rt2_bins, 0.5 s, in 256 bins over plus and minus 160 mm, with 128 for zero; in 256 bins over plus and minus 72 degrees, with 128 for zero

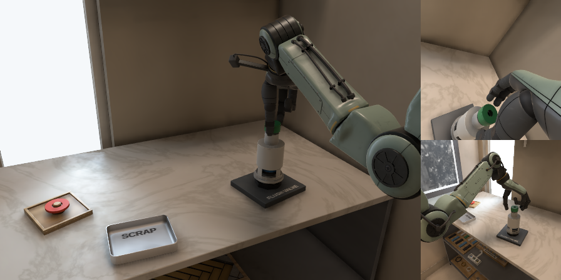R 634 -7 196, 0 1 -100, 76 -65 -1, 62, tips 20 15 148, 31 97 150, 8 97 150, -14 48 80. Base. Camera -132 484 550, 84 -35 -41, -38 -92 1

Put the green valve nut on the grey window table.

0 129 127 128 127 127 131 141 128 133 128 128 122 128 128 123 128 128 128 128 128 128 128
